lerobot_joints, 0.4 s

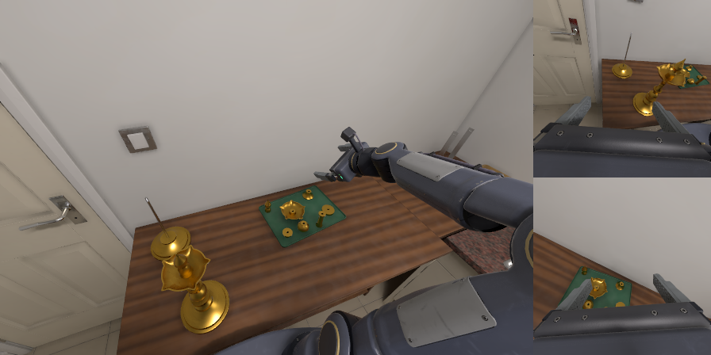R joints 29 -6 3 111 36 24 82, 482 -389 1202, 83 5 -56, 34 -84 42, 110. L joints 84 -40 -16 137 41 89 64, 184 313 1168, 78 -21 -59, -18 -98 11, 110. Torso joints 576. Base. Head -19 41. Camera 50 -28 1597, 71 -24 -66, -32 -95 0
{"right_j1.pos": 29.5, "right_j2.pos": -6.4, "right_j3.pos": 3.0, "right_j4.pos": 111.0, "right_j5.pos": 36.4, "right_j6.pos": 23.6, "right_j7.pos": 82.3, "right_grip.pos": 100, "left_j1.pos": 84.2, "left_j2.pos": -40.5, "left_j3.pos": -16.1, "left_j4.pos": 136.8, "left_j5.pos": 40.5, "left_j6.pos": 89.1, "left_j7.pos": 63.7, "left_grip.pos": 100, "t1.pos": 575.7, "forward.pos": 0.0, "left.pos": 0.0, "turn_left.pos": 0.0, "pan.pos": -18.9, "tilt.pos": 41.4}

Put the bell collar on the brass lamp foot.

{"right_j1.pos": 36.2, "right_j2.pos": 11.3, "right_j3.pos": 16.1, "right_j4.pos": 102.1, "right_j5.pos": 49.6, "right_j6.pos": 8.7, "right_j7.pos": 70.5, "right_grip.pos": 100, "left_j1.pos": 84.2, "left_j2.pos": -40.4, "left_j3.pos": -16.0, "left_j4.pos": 136.9, "left_j5.pos": 40.5, "left_j6.pos": 88.9, "left_j7.pos": 63.6, "left_grip.pos": 100, "t1.pos": 576.5, "forward.pos": -0.1, "left.pos": -0.2, "turn_left.pos": 0.0, "pan.pos": -18.8, "tilt.pos": 41.4}
